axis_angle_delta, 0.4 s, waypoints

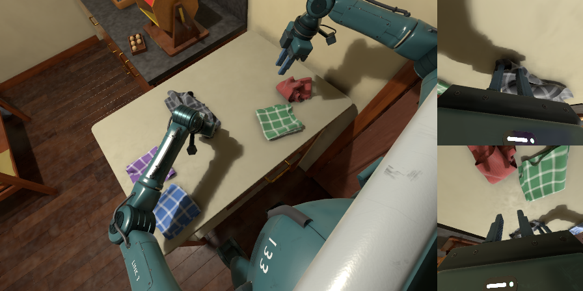R 506 -346 987, 15 27 -95, -87 50 0, 31. L 530 -37 846, 21 -28 -94, 83 56 2, 26. Base. Camera 153 85 1505, 41 -17 -90, -56 -83 -9

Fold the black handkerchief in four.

right position: 0.0 0.0 0.0
left position: -3.0 2.2 -0.2; rotation: 0.00 0.03 -1.00 10.1
base: 0.0 0.0 0.0
